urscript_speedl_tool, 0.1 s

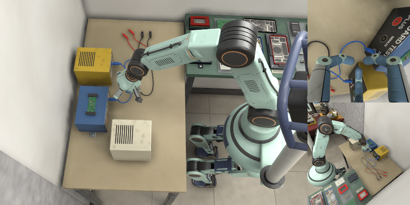R -102 1113 572, -32 95 5, -95 -32 6, 24, tips 0 -20 133, 18 10 133, -18 10 133. Base. Camera 1995, 2 91 42, 100 -3 0

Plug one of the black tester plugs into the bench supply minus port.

speedl(in_tool([-0.113, -0.013, -0.002, -0.92, -0.35, 0.47]), a=5)
rq_move(211)
set_thumb([0.000, 0.000, 0.000])
set_index([0.000, 0.000, 0.000])
set_middle([0.000, 0.000, 0.000])
set_base([0.000, 0.000, 0.00])
